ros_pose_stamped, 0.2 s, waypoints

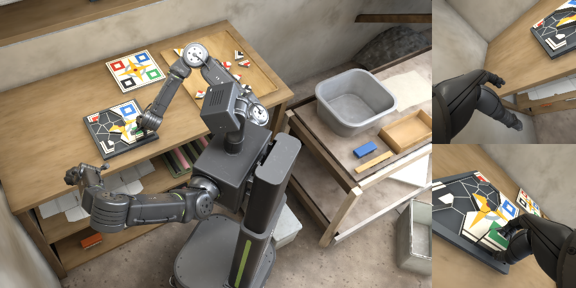R 494 -84 52, 0 0 -100, 82 -57 0, 29, tips 13 17 104, 20 59 105, 6 58 105, -8 36 47, -19 35 42. L 519 270 110, 0 -1 -100, -98 18 0, 79, tips 13 7 104, 20 -85 106, 5 -85 105, -8 -34 55, -18 -33 50. Base. Camera -242 790 1492, 25 -54 -80, -87 -48 6
right_pose: {position: {x: 0.4935, y: -0.0839, z: 0.0525}, orientation: {x: 0.886, y: 0.464, z: -0.001, w: 0.002}}
right_gripper: {position: 0.0293}
right_thumb: {thumb_x: 0.0127, thumb_y: 0.0167, thumb_z: 0.1044}
right_index: {index_x: 0.0202, index_y: 0.0588, index_z: 0.1052}
right_middle: {middle_x: 0.0057, middle_y: 0.0583, middle_z: 0.1053}
right_ring: {ring_x: -0.0083, ring_y: 0.0355, ring_z: 0.0467}
right_little: {little_x: -0.0186, little_y: 0.0350, little_z: 0.0425}
left_pose: {position: {x: 0.5188, y: 0.2701, z: 0.1101}, orientation: {x: 0.641, y: -0.767, z: 0.003, w: 0.003}}
left_gripper: {position: 0.0791}
left_thumb: {thumb_x: 0.0130, thumb_y: 0.0069, thumb_z: 0.1044}
left_index: {index_x: 0.0197, index_y: -0.0847, index_z: 0.1056}
left_middle: {middle_x: 0.0055, middle_y: -0.0849, middle_z: 0.1054}
left_ring: {ring_x: -0.0082, ring_y: -0.0339, ring_z: 0.0555}
left_little: {little_x: -0.0176, little_y: -0.0333, little_z: 0.0500}
base: {forward: 0.0000, left: 0.0000, turn_left: 0.000}

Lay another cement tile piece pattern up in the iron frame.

right_pose: {position: {x: 0.4945, y: -0.0855, z: 0.0466}, orientation: {x: 0.886, y: 0.464, z: -0.002, w: 0.002}}
right_gripper: {position: 0.0154}
right_thumb: {thumb_x: 0.0137, thumb_y: 0.0312, thumb_z: 0.1012}
right_index: {index_x: 0.0195, index_y: 0.0524, index_z: 0.1038}
right_middle: {middle_x: 0.0050, middle_y: 0.0498, middle_z: 0.1030}
right_ring: {ring_x: -0.0084, ring_y: 0.0347, ring_z: 0.0473}
right_little: {little_x: -0.0184, little_y: 0.0350, little_z: 0.0424}
left_pose: {position: {x: 0.5190, y: 0.2695, z: 0.1103}, orientation: {x: 0.641, y: -0.767, z: 0.003, w: 0.003}}
left_gripper: {position: 0.0789}
left_thumb: {thumb_x: 0.0129, thumb_y: 0.0074, thumb_z: 0.1043}
left_index: {index_x: 0.0196, index_y: -0.0838, index_z: 0.1056}
left_middle: {middle_x: 0.0055, middle_y: -0.0847, middle_z: 0.1054}
left_ring: {ring_x: -0.0082, ring_y: -0.0340, ring_z: 0.0549}
left_little: {little_x: -0.0182, little_y: -0.0334, little_z: 0.0493}
base: {forward: 0.0003, left: -0.0001, turn_left: 0.000}
